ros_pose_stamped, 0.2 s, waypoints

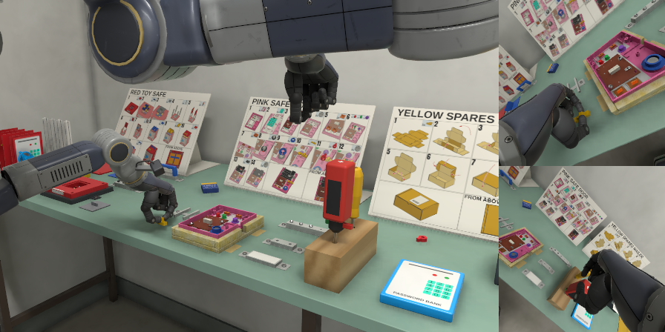R 400 -241 293, 0 0 -100, 99 17 0, 4, tips 18 33 106, 18 61 108, 6 44 74, -10 40 66, -21 39 59. L 421 139 17, 0 -1 -100, -100 -1 0, 0, tips 17 -35 106, 19 -56 108, 7 -45 63, -10 -42 56, -22 -42 51. Base. Camera -281 -584 428, 80 53 -27, 55 -83 -1
right_pose: {position: {x: 0.4002, y: -0.2411, z: 0.2928}, orientation: {x: 0.646, y: 0.764, z: -0.001, w: 0.001}}
right_gripper: {position: 0.0044}
right_thumb: {thumb_x: 0.0179, thumb_y: 0.0329, thumb_z: 0.1063}
right_index: {index_x: 0.0179, index_y: 0.0610, index_z: 0.1082}
right_middle: {middle_x: 0.0065, middle_y: 0.0436, middle_z: 0.0742}
right_ring: {ring_x: -0.0099, ring_y: 0.0401, ring_z: 0.0660}
right_little: {little_x: -0.0215, little_y: 0.0388, little_z: 0.0593}
left_pose: {position: {x: 0.4214, y: 0.1393, z: 0.0175}, orientation: {x: 0.712, y: -0.702, z: 0.002, w: 0.002}}
left_gripper: {position: 0.0001}
left_thumb: {thumb_x: 0.0173, thumb_y: -0.0351, thumb_z: 0.1059}
left_index: {index_x: 0.0189, index_y: -0.0559, index_z: 0.1080}
left_middle: {middle_x: 0.0065, middle_y: -0.0446, middle_z: 0.0628}
left_ring: {ring_x: -0.0103, ring_y: -0.0420, ring_z: 0.0563}
left_little: {little_x: -0.0218, little_y: -0.0416, little_z: 0.0508}
base: {forward: 0.0000, left: 0.0000, turn_left: 0.000}

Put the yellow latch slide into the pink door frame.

right_pose: {position: {x: 0.4003, y: -0.2417, z: 0.2926}, orientation: {x: 0.646, y: 0.764, z: -0.001, w: 0.001}}
right_gripper: {position: 0.0045}
right_thumb: {thumb_x: 0.0180, thumb_y: 0.0322, thumb_z: 0.1063}
right_index: {index_x: 0.0186, index_y: 0.0609, index_z: 0.1082}
right_middle: {middle_x: 0.0064, middle_y: 0.0438, middle_z: 0.0737}
right_ring: {ring_x: -0.0100, ring_y: 0.0407, ring_z: 0.0655}
right_little: {little_x: -0.0212, little_y: 0.0389, little_z: 0.0593}
left_pose: {position: {x: 0.4244, y: 0.1317, z: 0.0430}, orientation: {x: 0.712, y: -0.703, z: 0.001, w: 0.002}}
left_gripper: {position: 0.0000}
left_thumb: {thumb_x: 0.0183, thumb_y: -0.0421, thumb_z: 0.1027}
left_index: {index_x: 0.0201, index_y: -0.0492, index_z: 0.1044}
left_middle: {middle_x: 0.0065, middle_y: -0.0446, middle_z: 0.0627}
left_ring: {ring_x: -0.0096, ring_y: -0.0414, ring_z: 0.0566}
left_little: {little_x: -0.0214, little_y: -0.0417, little_z: 0.0505}
base: {forward: 0.0000, left: -0.0006, turn_left: 0.000}
